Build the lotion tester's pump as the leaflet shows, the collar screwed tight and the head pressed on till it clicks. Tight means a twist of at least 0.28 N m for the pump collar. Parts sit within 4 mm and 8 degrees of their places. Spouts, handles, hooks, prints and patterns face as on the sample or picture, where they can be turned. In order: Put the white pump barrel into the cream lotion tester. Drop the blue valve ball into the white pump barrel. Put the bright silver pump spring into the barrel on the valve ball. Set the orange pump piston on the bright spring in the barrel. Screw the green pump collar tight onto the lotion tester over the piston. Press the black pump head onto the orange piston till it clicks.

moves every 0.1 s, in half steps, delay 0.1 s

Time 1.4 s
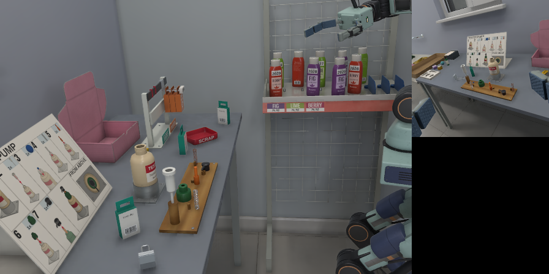C521 R589547572414524454453500588138e709531538

hold
B502502500
B509507500
B518513500
B526519500
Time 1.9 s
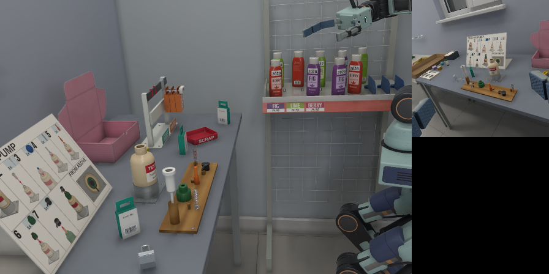C521 R585547571414524455453500588138e704531537

B533525500
B539529499
B543532499
B546535500
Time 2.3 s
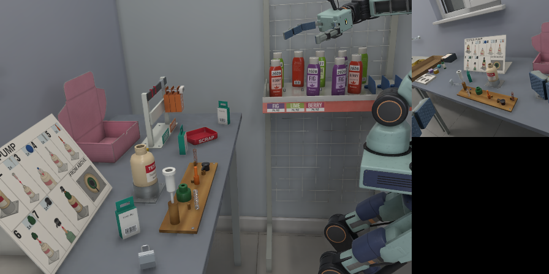C521 R565547567414524455453500588138e684531533

B547536500
B545534499
B542531499
B538528500
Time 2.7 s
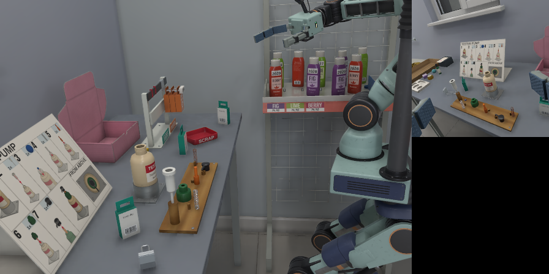C521 R541547563414524455453500589138e660531528

B530523500
B524518500
B516512500
B507505500
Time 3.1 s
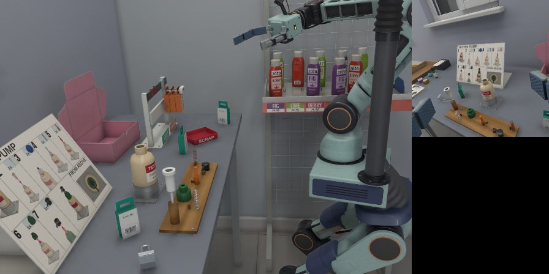C521 R528547560414524455453500588138e648531526

hold
hold
hold
hold
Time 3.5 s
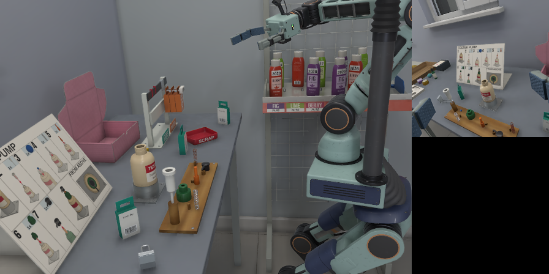C521 R527547560414524455453500588138e646531526

hold
Re509504508
Re520508520
Re525508524
R498500496502500501460e524508522
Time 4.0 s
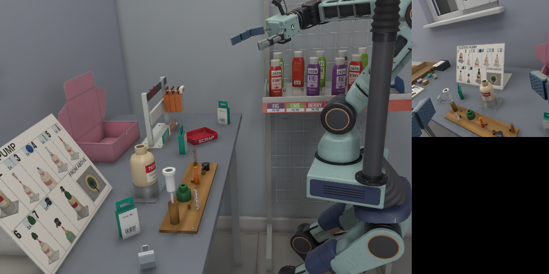C521 R527547560414524455453500588138e650532529

R487504480514496504460e519510515
R475510458529492507460e511508505
R462516437545488508460e506504502
R455518423557482511460
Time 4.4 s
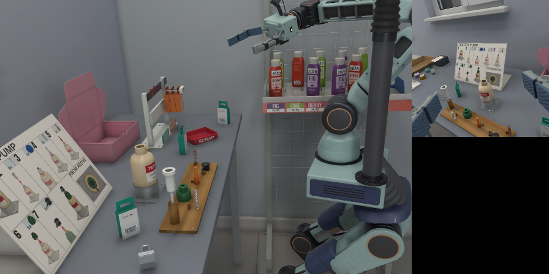C521 R524548555415526455451489586116e652534531

R451522418567476515460
R453524419573470516460
R455524423573466516500
R458524425571464515500
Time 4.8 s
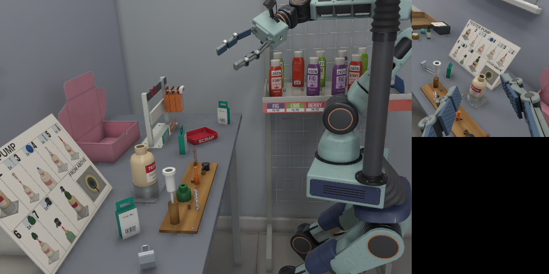C521 R514553538419540457441447561058e651532533

R459526428571462515500
R461526432567460515500
R462526434565456514500
R462526437565454514500
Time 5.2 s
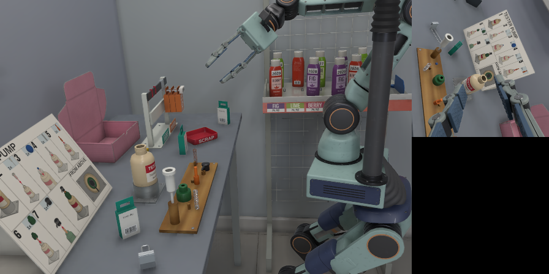C521 R505558522426554460438422507048e644527537

R463528435562452512500e436470525
R462528437560450510500e429470532
R462530434560446510500e418470537
R463530435556444510500e413474531
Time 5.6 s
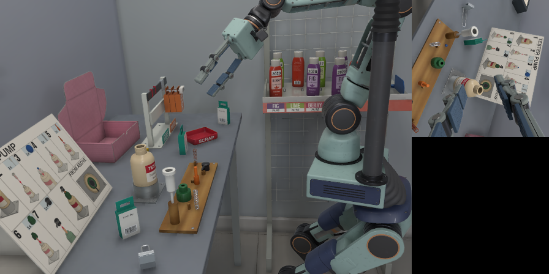C521 R495565507437569465456430443048e625519545

R462532434554442509500e402478522
R459536435552440508500
R460538433551438507500
R458542429549436506500
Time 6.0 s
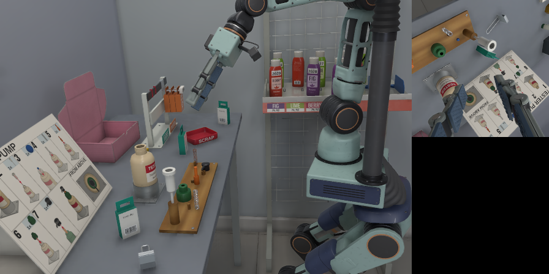C521 R487573492448579469495461408048e603515547

R456550428544438505500
R458556429540440505500
R459560435534446503500
R466558447523458501500
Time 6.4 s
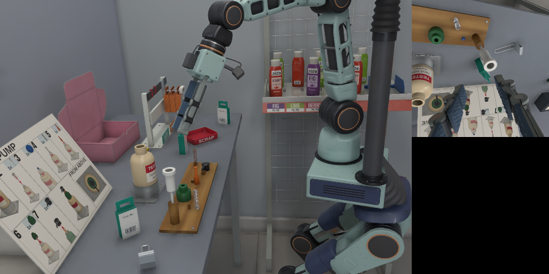C521 R479582478458587474535490407048e583517543

R474554464512476500500
R484542480
R494524491
hold
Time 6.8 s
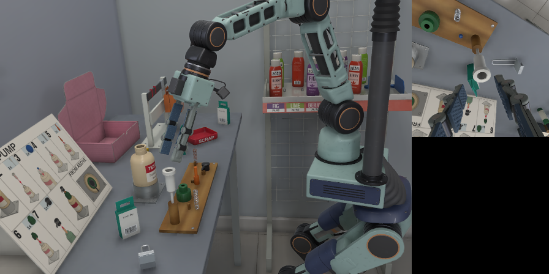C521 R473595469463590476553500415048e569521538

hold
R500498500500500500500
hold
hold
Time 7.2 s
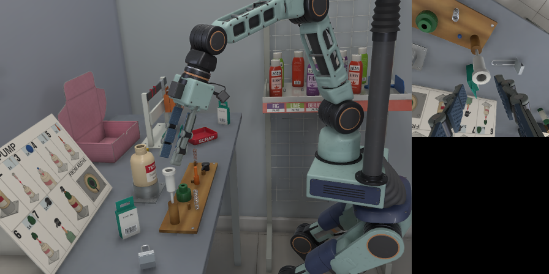C521 R473595469462590476553500415048e569521538

R496514495
R494526491
R494530491
R496524495
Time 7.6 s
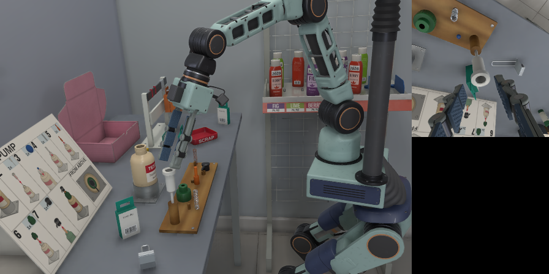C521 R472598468462590476553500415048e567522538

R496516495
R497510498
R498504499
hold
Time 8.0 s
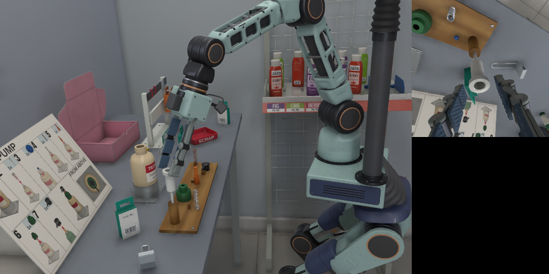C521 R471602467462590476553500415048e566523537

R500502500500500500479
hold
R500500500
hold
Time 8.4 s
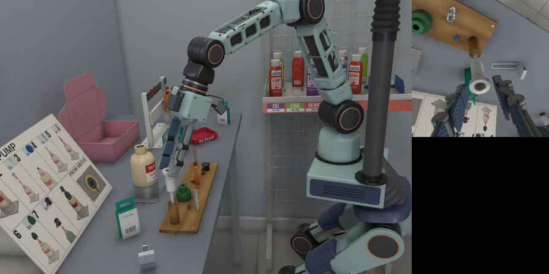C521 R471602468462590476553500415031e566523537

R500496500
R500482500
R500462500500500500495
R500438500
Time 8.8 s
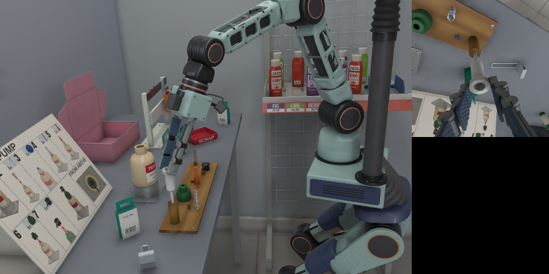C521 R471599468462590476553500415030e567522537

R499422504
R491418518500504500500
R480424537500508500500
R468432556500512500500
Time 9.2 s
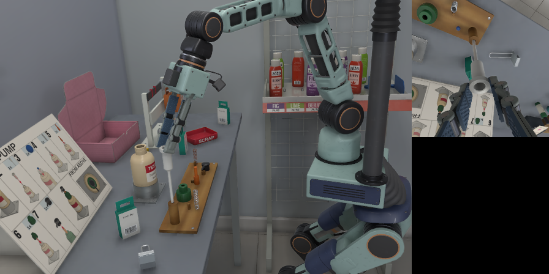C521 R470583470462590477551500414030e568522538

R461438570500516500500
R456446579500518500500
R453452584500520500500
R453456584499522502500
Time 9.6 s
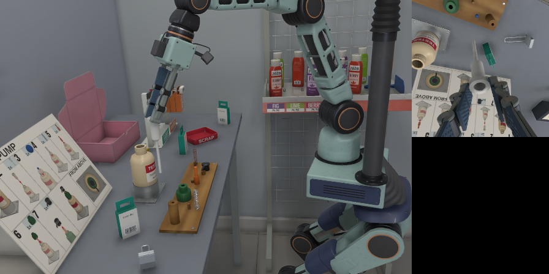C521 R461570486460590481541499409030e565523540

R453462586501522503500
R455472583502518501500
R458482575500514500500
R466496559500510500500
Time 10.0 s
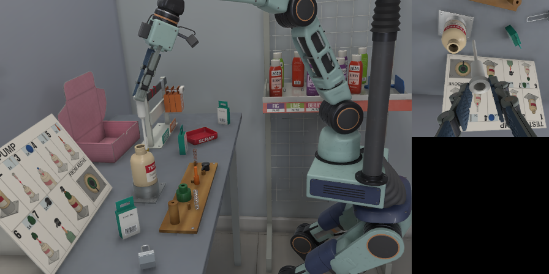C521 R452563502457589487528500404030e561524542

R475504546
R487506523
hold
hold
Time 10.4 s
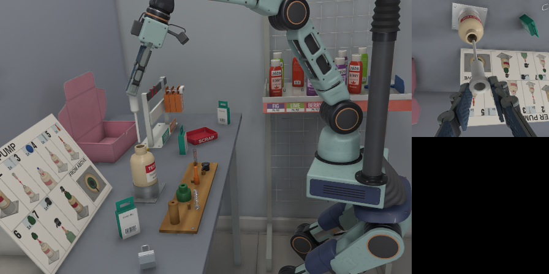C521 R447563512457589489524499403030e558526544

hold
R500518500503502499500
R500538500
R499558497
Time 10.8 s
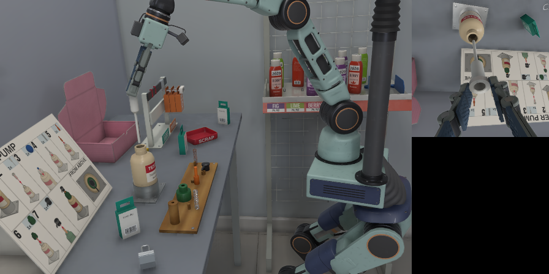C521 R447566512457590490523501403030e559525544

R500570500
R500576500
R500572500
R500560500
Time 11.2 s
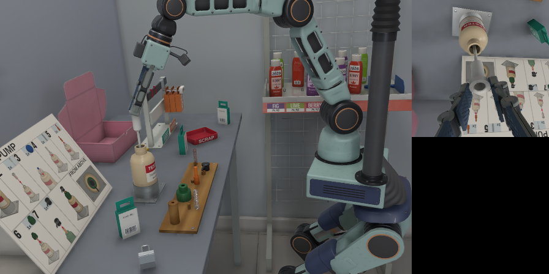C521 R447581512457590491523501403030e561524545

R500542500
R502528501
R502522501
R500522500
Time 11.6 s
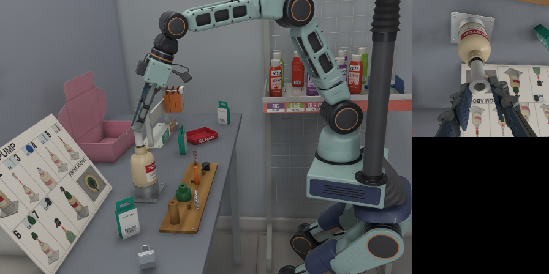C521 R447589512457590490523501403030e562524545

R500526500
R500532500
R500536500
R500534500
